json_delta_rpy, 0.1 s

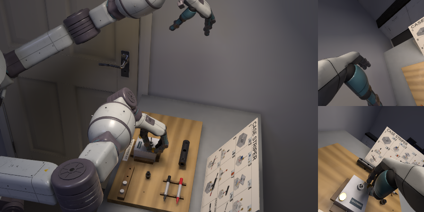R 772 -57 98, 3 -2 -100, 95 -32 4, 11, tips 20 42 153, 34 73 155, 8 73 155. L 939 195 477, -16 34 -93, -99 -4 15, 119, tips 21 14 152, 30 -130 154, 6 -130 154. Base. Camera 548 -1090 1157, 17 76 -63, 98 -17 6

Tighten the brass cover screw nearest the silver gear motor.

{"right": {"rotation": {"roll": -0.2, "pitch": -0.2, "yaw": 9.4}, "grip": 0.15}}
